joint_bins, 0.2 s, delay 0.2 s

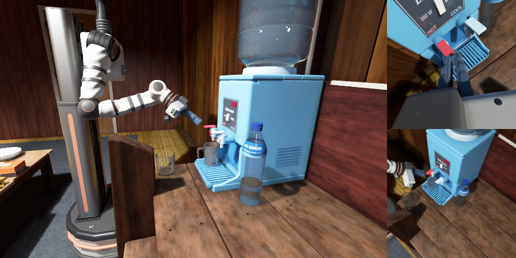R joints -16 22 123 -11 -59 39, 450 -334 819, 75 -31 -58, -38 -92 0, 9. Torso joints 693. Camera 278 -1022 982, 21 94 -27, 98 -21 1

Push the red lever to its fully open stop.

134 123 122 127 130 124 0 128
